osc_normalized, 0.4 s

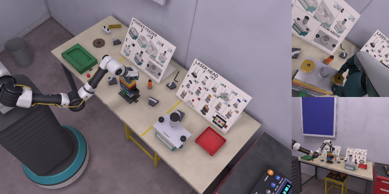R 613 -401 226, 0 0 -100, 99 -13 0, 15, tips 16 27 125, 15 69 126, 7 44 70, -10 42 62, -21 41 55. Base. Camera 12 -1171 1503, 38 40 -84, 73 -69 0

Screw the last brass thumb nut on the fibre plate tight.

[0.000, 0.000, 0.000, 0.000, 0.000, 0.000, 0.87, -0.116, 0.056, 0.001, 0.114, -0.055, 0.001, 0.000, 0.000, 0.000, 0.000, 0.000, 0.000, 0.000, 0.000, 0.000, 0.000, 0.000, 0.000]
